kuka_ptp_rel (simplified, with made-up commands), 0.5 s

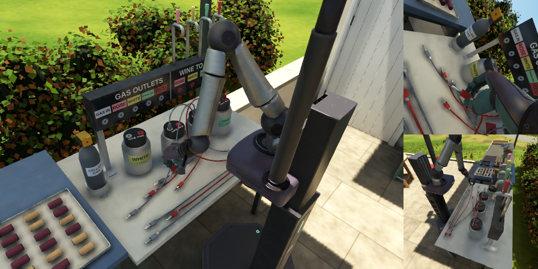R joints -35 39 27 131 72 -50 -56, 328 257 191, 14 -28 -95, 90 43 1, 10, tips 16 33 124, 23 60 125, 6 56 125, -10 43 56, -22 42 51. Torso joints 770. Base. Camera -287 766 993, 53 -57 -62, -70 -71 5

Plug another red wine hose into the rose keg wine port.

PTP_REL {A1 4.05, A2 -9.44, A3 -4.01, A4 5.60, A5 -11.99, A6 3.69, A7 -14.18}
GRIP(0.0)
